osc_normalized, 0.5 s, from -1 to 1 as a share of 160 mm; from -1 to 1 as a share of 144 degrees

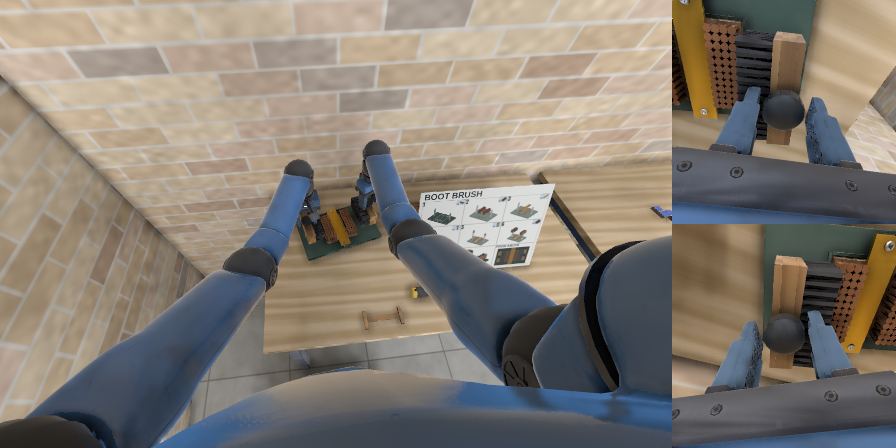R 670 -243 127, 0 0 -100, -42 91 0, 45. L 633 -15 127, 0 0 -100, -8 100 0, 45. Base. Head -11 56. Camera 100 -14 879, 55 -11 -83, -19 -98 0

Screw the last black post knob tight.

[-0.002, 0.001, 0.002, 0.001, 0.001, 0.442, 0.05, -0.002, 0.000, -0.003, 0.001, 0.000, 0.442, 0.05, 0.000, 0.000, 0.000, 0.000, 0.000]
